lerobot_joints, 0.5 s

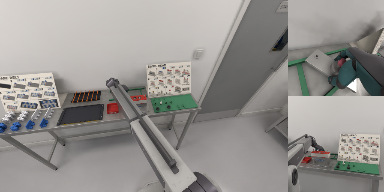R joints -18 85 324 -35 -71 86, 908 174 29, 11 8 -99, 53 -85 -2, 49, tips 14 16 122, 23 80 123, 6 80 123, -8 29 64, -17 31 56. Torso joints 680. Base. Head -12 43. Camera 38 155 786, 72 -15 -68, -21 -98 0
{"j1.pos": -17.6, "j2.pos": 84.9, "j3.pos": 324.4, "j4.pos": -35.0, "j5.pos": -71.2, "j6.pos": 85.8, "grip.pos": 53, "thumb_x.pos": 14.2, "thumb_y.pos": 15.5, "thumb_z.pos": 122.3, "index_x.pos": 23.2, "index_y.pos": 79.9, "index_z.pos": 123.2, "middle_x.pos": 5.7, "middle_y.pos": 79.9, "middle_z.pos": 122.8, "ring_x.pos": -8.2, "ring_y.pos": 28.7, "ring_z.pos": 64.0, "little_x.pos": -17.2, "little_y.pos": 31.3, "little_z.pos": 56.5, "t1.pos": 680.3, "forward.pos": 0.0, "left.pos": 0.0, "turn_left.pos": 0.0, "pan.pos": -12.0, "tilt.pos": 43.0}

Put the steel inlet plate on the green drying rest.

{"j1.pos": -17.6, "j2.pos": 84.4, "j3.pos": 325.5, "j4.pos": -35.1, "j5.pos": -70.8, "j6.pos": 86.1, "grip.pos": 37, "thumb_x.pos": 15.6, "thumb_y.pos": 28.3, "thumb_z.pos": 118.7, "index_x.pos": 22.4, "index_y.pos": 74.1, "index_z.pos": 122.7, "middle_x.pos": 5.8, "middle_y.pos": 72.5, "middle_z.pos": 120.8, "ring_x.pos": -8.7, "ring_y.pos": 28.9, "ring_z.pos": 62.4, "little_x.pos": -17.4, "little_y.pos": 31.3, "little_z.pos": 56.9, "t1.pos": 680.5, "forward.pos": 0.0, "left.pos": 0.1, "turn_left.pos": 0.0, "pan.pos": -12.0, "tilt.pos": 43.0}
